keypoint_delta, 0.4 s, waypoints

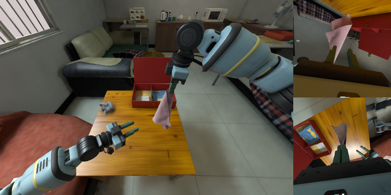R 109 280 329, -8 100 1, -14 0 -99, 2. L -65 461 250, 80 20 56, -57 0 82, 35. Base. Head 0 45. Camera 1234, 0 71 71, 100 0 0

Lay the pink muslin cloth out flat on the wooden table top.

R499500499507500508494500503 L507501505 B500500500 E501500
